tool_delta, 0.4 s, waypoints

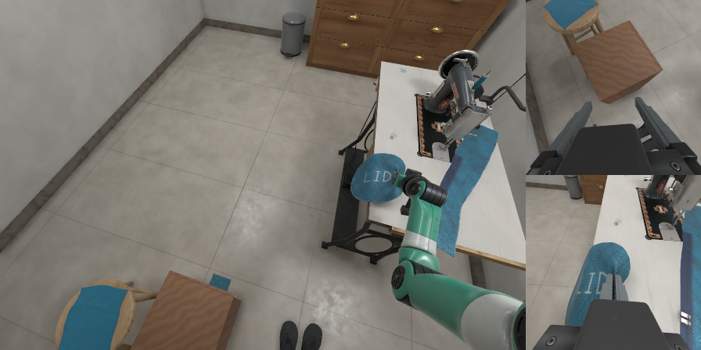R 483 691 425, 24 70 68, 94 0 -33, 3. L -156 893 -199, -37 88 30, 63 0 77, 80. Base. Camera 1511, 0 85 52, 100 0 0

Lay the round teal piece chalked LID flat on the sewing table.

R491586504495497504501 L500500500500500500500 B500500500
